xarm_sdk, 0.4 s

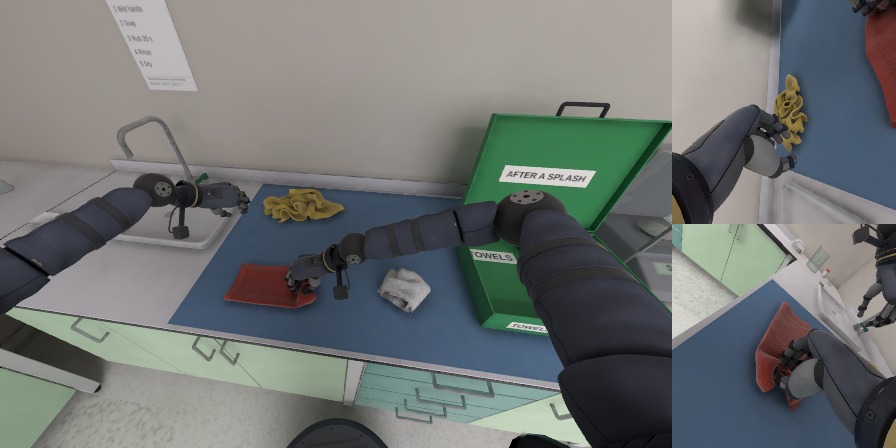R 472 52 918, 4 17 -99, 20 97 17, 9, tips 16 37 122, 21 60 125, 4 62 124, -12 59 121, -28 61 109. L 688 247 1036, 50 6 -86, -28 95 -10, 26, tips 15 -26 125, 21 -67 125, 4 -67 125, -12 -68 121, -28 -70 109. Base. Head -6 43. Camera 132 -9 1477, 73 -7 -68, -10 -100 0
right.set_servo_cartesian([471.6, 51.6, 917.8, 170.2, 0.2, 168.3])
right.set_gripper_position(83)
right.move_thumb(16.4, 36.8, 122.0)
right.move_index(20.7, 60.5, 124.5)
right.move_middle(3.9, 61.8, 123.9)
right.move_ring(-12.5, 59.0, 121.3)
right.move_little(-27.9, 60.9, 109.3)
left.set_servo_cartesian([687.7, 246.7, 1035.6, -173.4, 29.8, -160.3])
left.set_gripper_position(228)
left.move_thumb(15.2, -26.5, 124.5)
left.move_index(21.1, -67.1, 125.2)
left.move_middle(4.0, -67.4, 124.8)
left.move_ring(-12.1, -67.7, 121.2)
left.move_little(-28.0, -69.9, 109.2)
base.move(0.0, 0.0, 0.0)
head.move(-5.7, 43.0)

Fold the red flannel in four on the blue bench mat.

right.set_servo_cartesian([472.1, 54.2, 915.7, 169.9, 0.1, 168.4])
right.set_gripper_position(0)
right.move_thumb(17.5, 51.8, 117.2)
right.move_index(20.0, 50.3, 121.6)
right.move_middle(4.7, 55.8, 123.4)
right.move_ring(-12.4, 56.3, 121.8)
right.move_little(-27.0, 57.7, 109.2)
left.set_servo_cartesian([688.5, 247.5, 1034.8, -173.3, 29.7, -160.3])
left.set_gripper_position(231)
left.move_thumb(15.1, -26.5, 123.8)
left.move_index(21.1, -66.6, 124.5)
left.move_middle(3.9, -67.3, 124.8)
left.move_ring(-12.1, -68.5, 121.3)
left.move_little(-27.8, -70.5, 109.2)
